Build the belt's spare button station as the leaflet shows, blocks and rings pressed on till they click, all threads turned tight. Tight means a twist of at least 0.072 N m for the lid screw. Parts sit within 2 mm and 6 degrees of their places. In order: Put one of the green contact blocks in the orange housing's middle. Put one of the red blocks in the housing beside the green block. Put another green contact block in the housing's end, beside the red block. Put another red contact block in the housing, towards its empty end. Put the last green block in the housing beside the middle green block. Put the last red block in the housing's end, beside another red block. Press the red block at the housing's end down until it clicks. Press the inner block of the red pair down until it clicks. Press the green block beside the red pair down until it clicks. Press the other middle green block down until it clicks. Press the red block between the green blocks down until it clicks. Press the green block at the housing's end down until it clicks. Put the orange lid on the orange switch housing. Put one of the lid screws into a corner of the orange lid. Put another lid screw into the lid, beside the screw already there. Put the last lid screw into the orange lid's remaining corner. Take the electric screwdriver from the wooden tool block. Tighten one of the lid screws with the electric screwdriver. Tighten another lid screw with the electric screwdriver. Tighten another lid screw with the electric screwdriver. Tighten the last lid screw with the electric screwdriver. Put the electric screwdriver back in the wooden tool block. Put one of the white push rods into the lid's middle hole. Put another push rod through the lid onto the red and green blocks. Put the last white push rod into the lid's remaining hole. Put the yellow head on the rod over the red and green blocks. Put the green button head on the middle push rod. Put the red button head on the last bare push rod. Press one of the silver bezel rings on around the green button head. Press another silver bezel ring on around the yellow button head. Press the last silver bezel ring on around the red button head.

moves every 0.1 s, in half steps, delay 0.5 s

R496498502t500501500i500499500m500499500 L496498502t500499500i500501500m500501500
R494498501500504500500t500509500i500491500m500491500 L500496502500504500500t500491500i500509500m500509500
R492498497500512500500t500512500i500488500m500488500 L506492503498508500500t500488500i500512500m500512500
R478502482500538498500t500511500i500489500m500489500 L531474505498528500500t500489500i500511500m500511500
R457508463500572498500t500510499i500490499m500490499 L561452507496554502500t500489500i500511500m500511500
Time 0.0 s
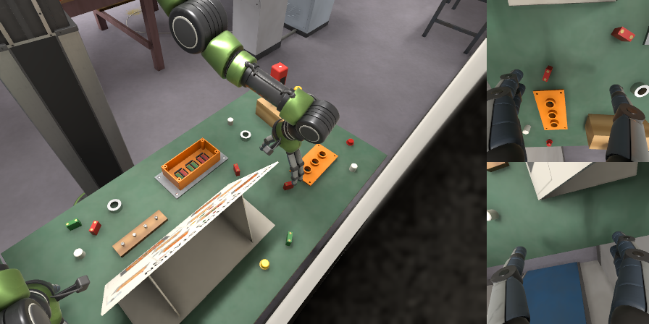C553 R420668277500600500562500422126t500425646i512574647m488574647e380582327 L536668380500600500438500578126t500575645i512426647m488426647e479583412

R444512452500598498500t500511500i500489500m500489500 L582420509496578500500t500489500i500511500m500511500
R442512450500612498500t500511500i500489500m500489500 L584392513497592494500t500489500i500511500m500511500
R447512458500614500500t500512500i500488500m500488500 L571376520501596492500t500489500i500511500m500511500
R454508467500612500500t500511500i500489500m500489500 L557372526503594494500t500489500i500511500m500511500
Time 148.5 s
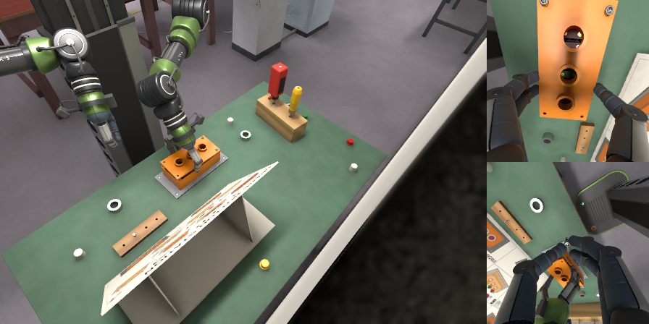C553 R420651381509599491463512592003t500490645i512510646m488509645e335585360 L466674386501600504572502431079t500547645i512451647m488451647e466608481

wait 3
L502500502
L500496502500498498500
L500496502502498496500
L500498500501496494500
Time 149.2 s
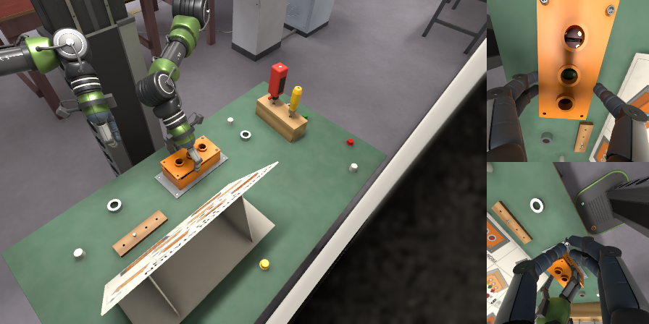C553 R420650381509599491463512592003t500490645i512510646m488509645e335585360 L466675386502600502573500431079t500547645i512451647m488451646e466608481

L500498498501494494500
L500498498501494494500
hold
hold
hold
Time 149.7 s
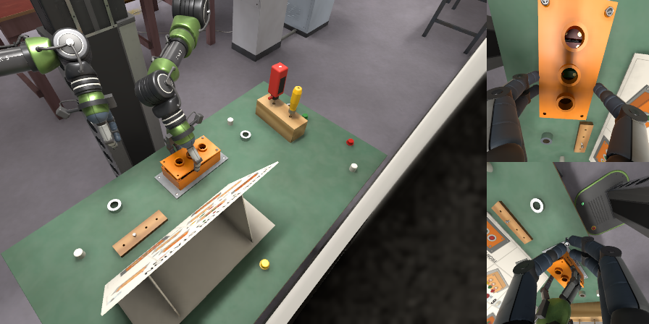C553 R420651381509599491463512592003t500490645i512510646m488509645e335585360 L466674386503600503573500431079t500548646i512452647m488451646e466608481

hold
L500500500
hold
hold
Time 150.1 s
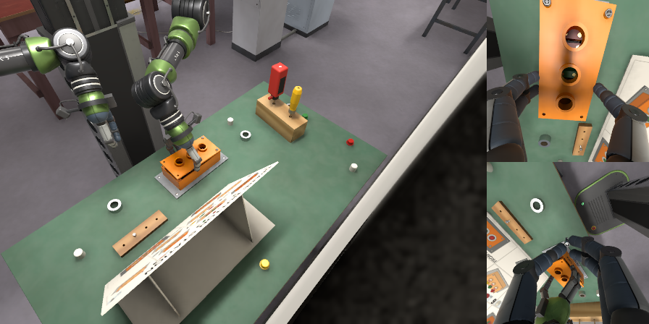C553 R420650381509599491463512592003t500490645i512510646m488509645e335585360 L466674386506600504574499432079t500548646i512452647m488451646e466609479

L500500502
L500502502500500500500t500491499i500508500m500509500
Lt500497500i500503500m500503500
Lt500501500i500499500m500499500
Lt500502500i500498500m500498500
R500500502 Lt500503500i500497500m500497500
Lt500504500i500496500m500496500
Lt500505500i500496500m500496500
Li500498500m500498500
Li500499500
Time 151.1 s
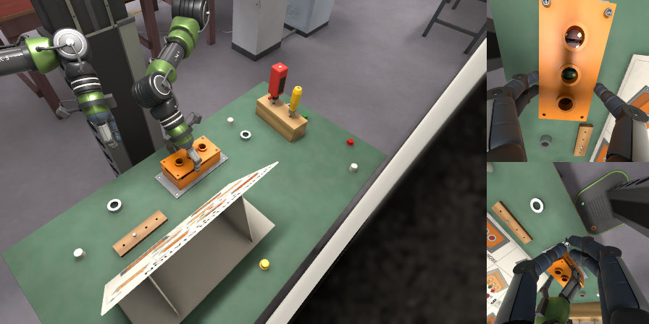C553 R420650381509599491463512592003t500490645i512510646m488509645e335585360 L466674386505600505573499432082t500549645i512450647m488450646e466609480

hold
hold
hold
hold
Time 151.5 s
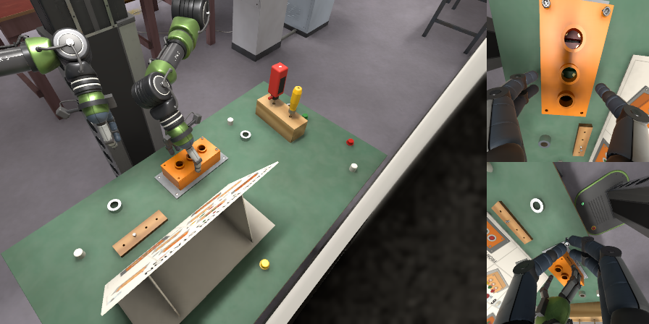C553 R420651381509599491463512592003t500490645i512510646m488509645e335585360 L466674386506600504574499432090t500553645i512447647m488446646e466609479

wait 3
L500488502
L500474502t500496500i500504500m500505500
L500458504500498500500t500488500i500512500m500512500
L500452504496492502500t500488500i500512500m500513500
L503468508489472511500t500488500i500512500m500512500
L506490513478450523500t500498500i500502500m500502500
L512496519468422534500t500494500i500505500m500505500
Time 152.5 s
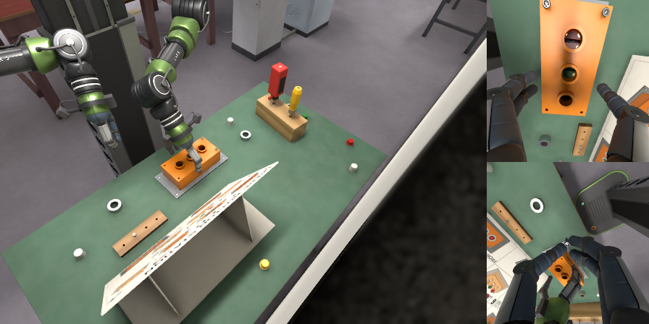C553 R420651381509599491463512592003t500490645i512510646m488509645e335585360 L466673386506600505574499432090t500554645i512447647m488446646e466608480

L518490520458404539500t500499500i500501500m500501500
L526482519454398539500t500495500i500504500m500504500
L532476518454398537500t500499500
L538472518456400535500t500496500i500503500m500503500
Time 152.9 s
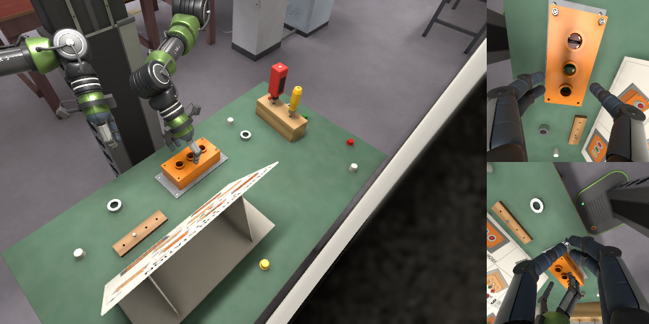C553 R420651381509599491463512592003t500490645i512510646m488509645e335585360 L466667387500600499582500443065t500541646i512459647m488459646e466608482

L542468519456400535500t500500499i500501500m500501500
R506502501502502500500 L547466525455400533500t500501500
R520508502504506502500 L552464530455398533500t500501500
R557522502508518503500 L557462538455398533500
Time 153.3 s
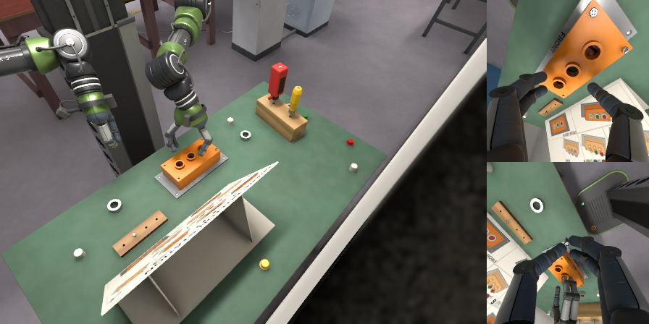C553 R420651381509599491463512592003t500490645i512510646m488509645e335585360 L470664389486592465599516503058t500538646i512462647m488462646e466606493

R593538503515532506500 L562460545457396531500
R629550501519544510500 L564460553459396531500
R645554500521548512500 L567460557459396531500
R631546497519542512500 L567462561459396533500
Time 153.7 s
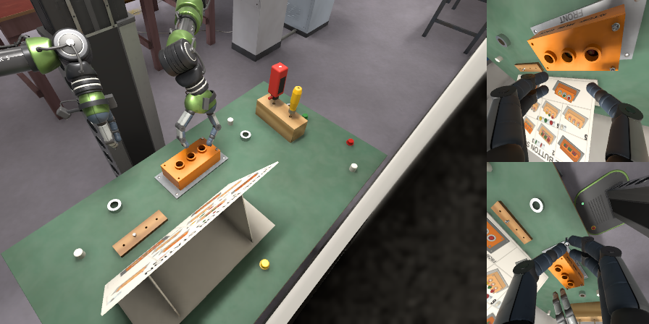C553 R421651381509599492464511593003t500490645i512510646m488509645e334586363 L477659392496579439580539545058t500538645i512463647m488463646e464603505

R598538497515530508500 L568462563461396533500
R550532496 L568460563463396532500
R512530499 L566460565465396532500
R492520501 L564458563465396532500
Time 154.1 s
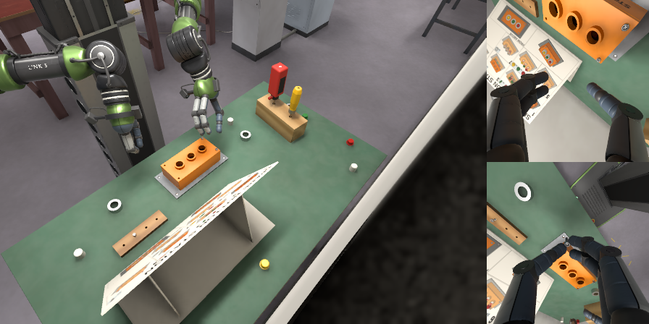C553 R440659382503600501485500599003t500490645i512510646m488509645e351601385 L489651401525564427534565568058t500538645i512463647m488463646e460598514

L564460563467394532500
R496502500 L563460559469394532500
L565462555470394534500
L564464549470394534500
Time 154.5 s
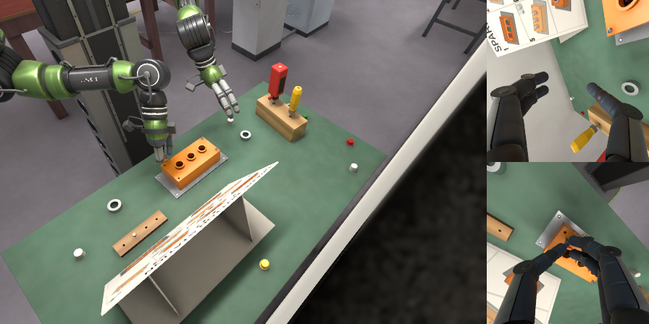C553 R452666381500600507499493600003t500490645i512510646m488509645e366606390 L503644413559556442472581551058t500538645i512463647m488463646e452595519

L562466545470394536500
L557468540470396534500
L553470538470396534500
L548474537470396536500
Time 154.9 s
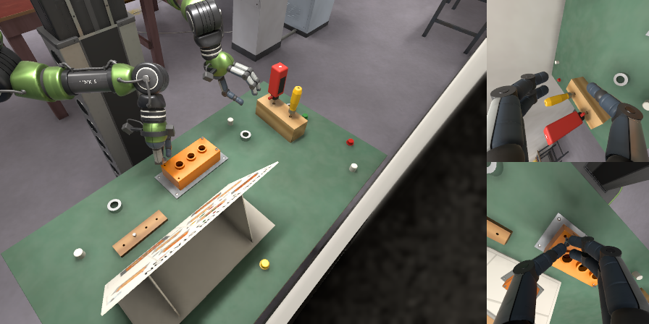C553 R451667382500600507499493600003t500490645i512510646m488509645e365606390 L513638423574561471440579512058t500538645i512463647m488463646e442596513

L546476537470394536500
L541480538470394536500
L537484538470396536500
L531488541468396534500
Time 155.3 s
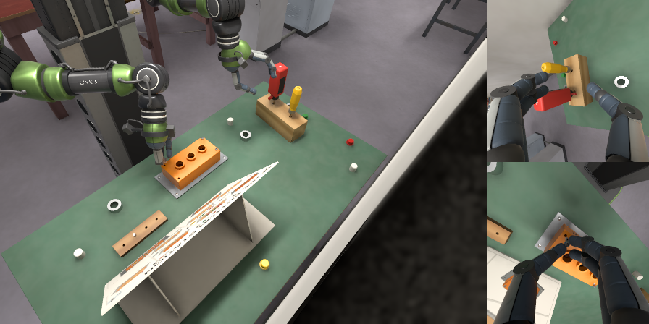C553 R451667381500600507498493600003t500490645i512510646m488509645e365606390 L523633431567574504434562457058t500538645i512463647m488463646e440602497

L527488545466396534500
L524490548463398532500
L522490550459398533500
L524488552454398533500
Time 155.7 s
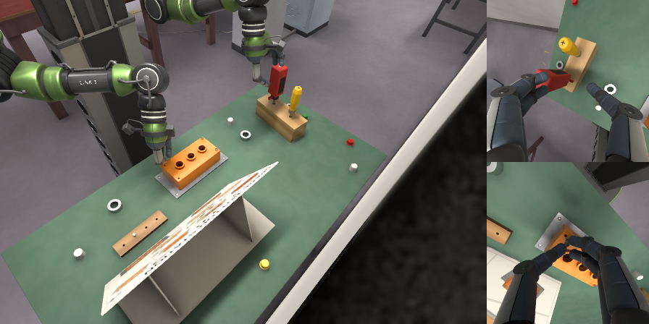C553 R452667381500600507498493600003t500490645i512510646m488509645e365606390 L530629438540589524465538414058t500538645i512463647m488463646e447607482

L524484552452400534500
L521484540461424527500
L513488523476454517500
hold
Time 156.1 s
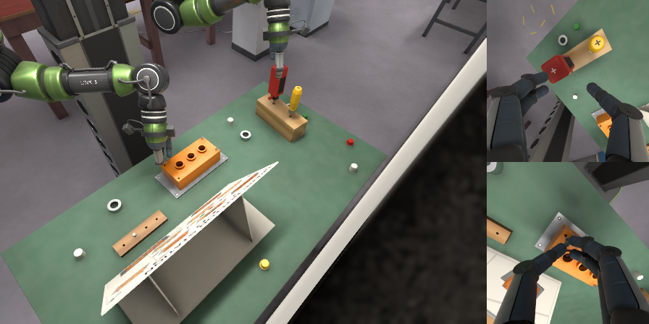C553 R452667381500600507498493600003t500490645i512510646m488509645e365606390 L534628446506598517518516403058t500538645i512463647m488463646e453608475

hold
hold
hold
hold
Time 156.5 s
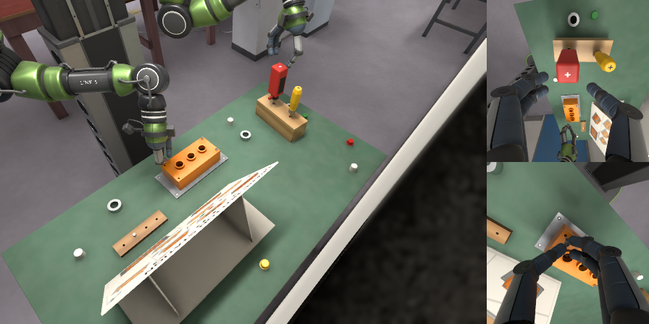C553 R452667382500600507498493600003t500490645i512510646m488509645e365606390 L538626452487599491561500421058t500538645i512463647m488463646e457609471

hold
R498500500 L496500500
hold
hold
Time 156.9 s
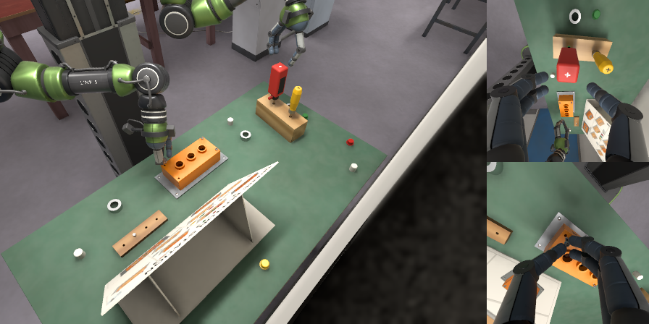C553 R452667381500600507498493600003t500490645i512510646m488509645e365606390 L538625452487598489563500422058t500538645i512463647m488463646e457609471

hold
R498508500496500502500
R500516500494498503500
R500518500
R500516500498500502500
R500514500
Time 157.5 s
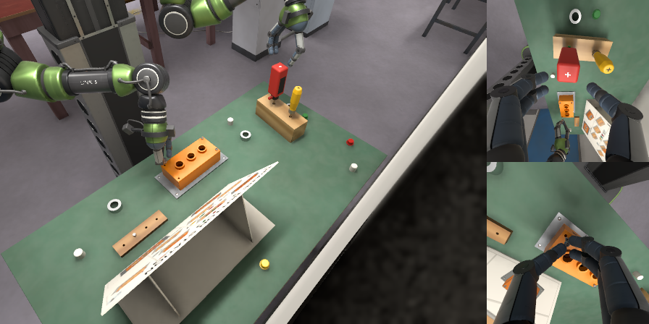C553 R452667381500600507498493600003t500490645i512510646m488509645e365606390 L538626452487599489563500422058t500538645i512463647m488463646e457609471

R500514500
R498512500
R498510500
R498508500
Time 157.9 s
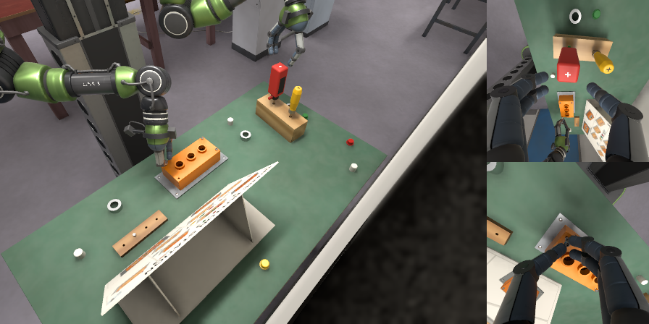C553 R452670381498600505498495600003t500490645i512510646m488509645e366606389 L538626452487599489563500422058t500538645i512463647m488463646e457609471

R498504500
hold
hold
Rt500501500
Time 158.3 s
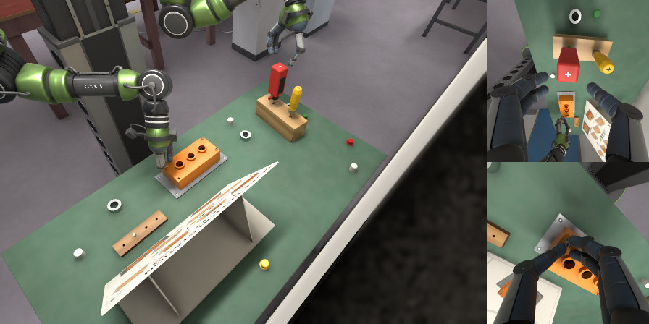C553 R452672381498600505498495600003t500490645i512510646m488509645e367606389 L538626452487599489563500422058t500538645i512463647m488463646e457609471

Rt500501500i500499500
Rt500499500i500501500m500501500
Rt500498500i500502500m500503500
Rt500496500i500504500m500504500
Rt500496500i500504500m500504500
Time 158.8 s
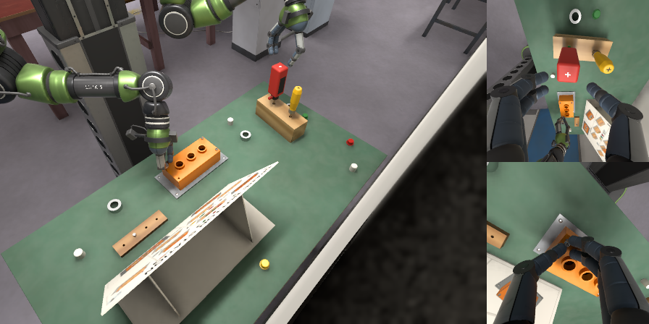C553 R452672381498600505498495600003t500489645i512510646m488509645e367606389 L538626452487599489563500422058t500538645i512463647m488463646e457609471

Rt500496500i500504500m500504500
Ri500503500m500503501
Rt500498500m500503501
R498494500
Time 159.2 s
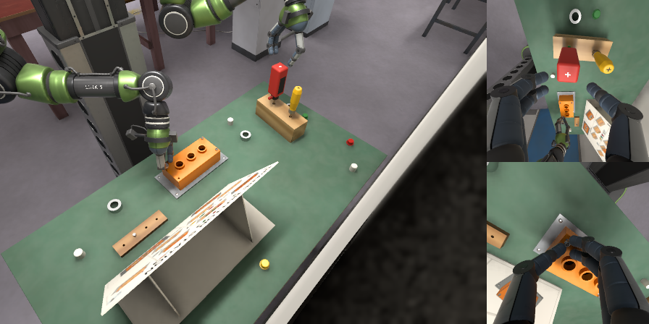C553 R452672381498600505498495600006t500488645i512511646m488510645e367606389 L538626452487599489563500422058t500538645i512463647m488463646e457609471

R498488500
R498482500i500501500
R498482500
R500486502
hold
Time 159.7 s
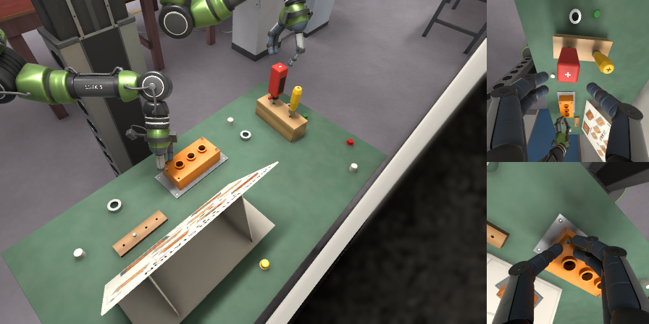C553 R452672381498600505498495600015t500483645i512516646m488515646e367606389 L538626452487599489563500422058t500538645i512463647m488463646e457609471

hold
R498498500
hold
hold
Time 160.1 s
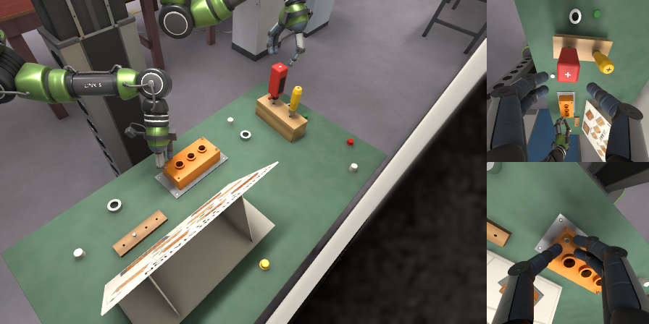C553 R452670381498600505498495600016t500483645i512516646m488516646e367606389 L538626452487599489563500422058t500538645i512463647m488463646e457609471

R498490500t500499500m500501500
R498482498
R494484481500506500500
R487494457500512498500
R476512416500524498500
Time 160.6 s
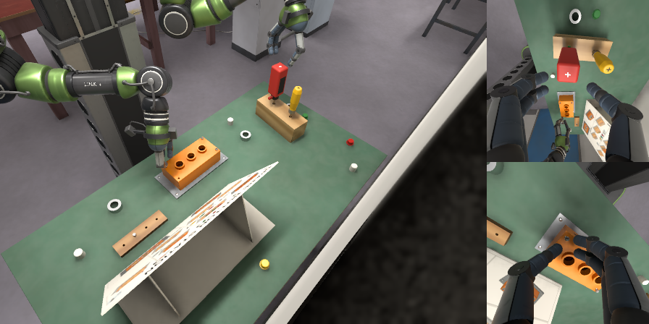C553 R452669381498600505498495600016t500483645i512517646m488516646e367606389 L538626452487599489563500422058t500538645i512463647m488463646e457609471

R467524383500534498500
R460530358500540498500
R459530350500544498500
R458530348500544498500
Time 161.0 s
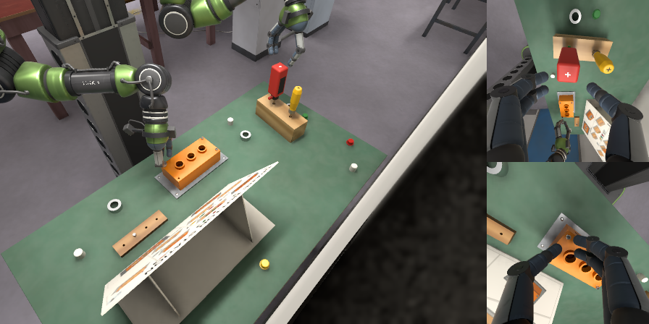C553 R451667378498600505501495600018t500482645i512517646m488517646e366606390 L538626452487599489563500422058t500538645i512463647m488463646e457609471

R459530352500544498500
R462526365498538500500
R469520387498532500500
R480518428498520500500
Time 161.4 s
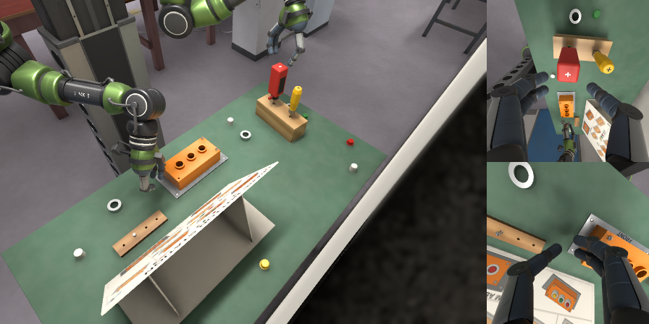C553 R445672353501600507526493596018t500482645i512517646m488517646e368606398 L537626452487599489563500422058t500538645i512463647m488463646e457609471

R490520469
R495514494498502500500
hold
hold
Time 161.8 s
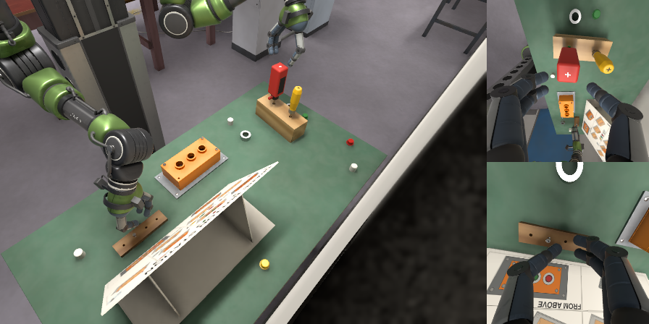C553 R439677331503600507546493588018t500482645i512517646m488517646e379608399 L538626452487599489563500422058t500538645i512463647m488463646e457609471

R500500502
hold
hold
hold
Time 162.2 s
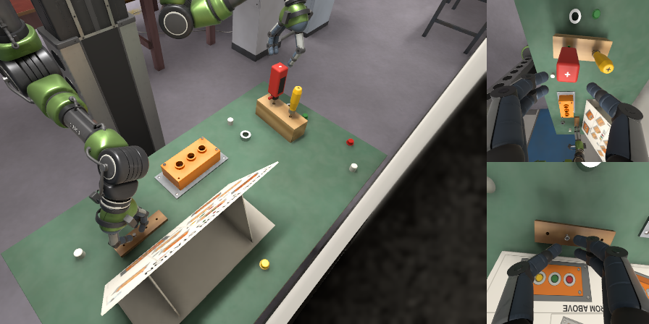C553 R438679329503600506548493587018t500482645i512517646m488517646e381608398 L537626452487599489563500422058t500538645i512463647m488463646e456609471

hold
R498510502
R498520502
R498528502
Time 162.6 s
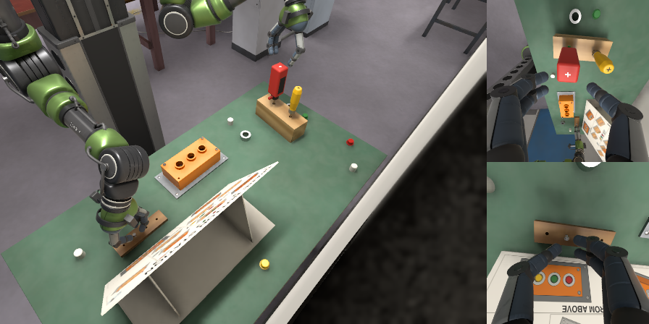C553 R438679329503600506548493587018t500482645i512517646m488517646e381608398 L538626452487599489563500422058t500538645i512463647m488463646e457609471

R498528500
R498520500
hold
hold
hold
